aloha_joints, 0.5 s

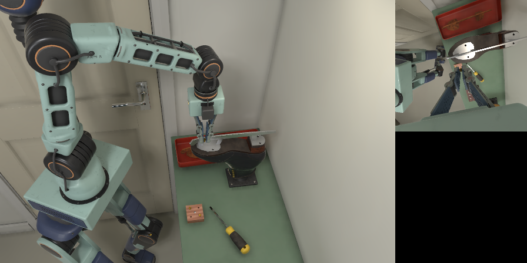R joints -5 6 34 113 -4 62 -76, 339 235 1106, 0 -1 -100, 89 46 0, 8. Torso joints 388. Base. Camera 542 -382 1891, -22 61 -76, 94 34 0
[-0.095, 0.100, 0.599, 1.974, -0.078, 1.091, -1.324, 0.06, 0.388, 0.000, 0.000, 0.000]

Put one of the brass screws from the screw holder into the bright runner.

[-0.233, 0.274, 0.630, 1.883, -0.194, 1.047, -1.108, 0.04, 0.388, 0.000, 0.000, 0.000]
